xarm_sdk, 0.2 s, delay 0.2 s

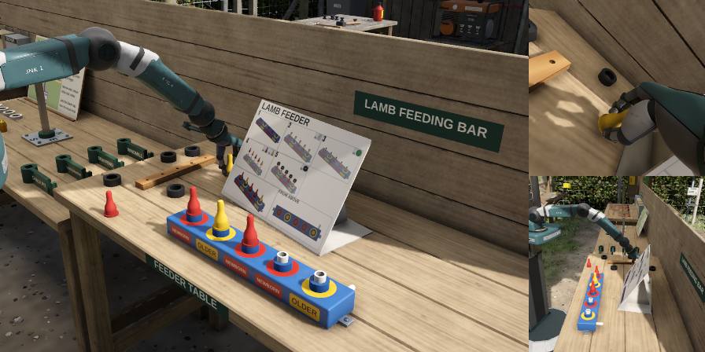R 765 225 40, 0 0 -100, 96 29 0, 24, tips 15 24 124, 24 64 125, 6 63 126. Base. Camera 168 -1169 698, 42 81 -41, 89 -45 1
arm.set_servo_cartesian([765.0, 224.6, 40.4, 180.0, 0.1, 106.6])
arm.set_gripper_position(215)
arm.move_thumb(15.2, 24.2, 124.3)
arm.move_index(24.0, 63.7, 125.3)
arm.move_middle(6.5, 63.2, 125.6)
base.move(0.0, 0.0, 0.0)

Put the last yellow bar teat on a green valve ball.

arm.set_servo_cartesian([763.6, 219.2, 133.0, 179.9, 0.1, 106.1])
arm.set_gripper_position(85)
arm.move_thumb(16.0, 37.3, 121.6)
arm.move_index(22.9, 56.9, 123.3)
arm.move_middle(6.2, 56.4, 123.2)
base.move(-0.1, 0.0, 0.0)
